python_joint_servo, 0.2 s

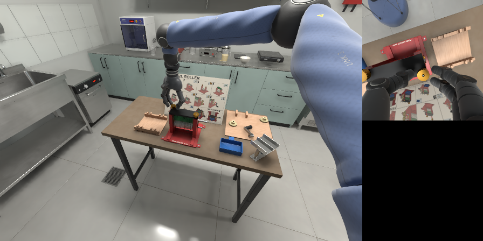R joints 111 9 -109 80 -78 22 106, 845 70 193, 1 0 -100, 58 82 1, 39, tips 0 -31 176, 15 30 178, -15 30 177. Torso joints 682. Base. Head 2 39. Camera 144 0 648, 77 3 -63, 4 -100 0
arm.servo_j([1.929, 0.157, -1.895, 1.403, -1.363, 0.382, 1.845])
arm.gripper.move(0.039)
arm.move_thumb(0.000, -0.031, 0.176)
arm.move_index(0.015, 0.030, 0.178)
arm.move_middle(-0.015, 0.030, 0.177)
torso.move(0.682)
base.move(0.000, 0.000, 0.000)
head.move(0.036, 0.680)

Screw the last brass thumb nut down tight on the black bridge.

arm.servo_j([1.964, 0.148, -1.955, 1.415, -1.304, 0.423, 1.440])
arm.move_thumb(0.000, -0.032, 0.176)
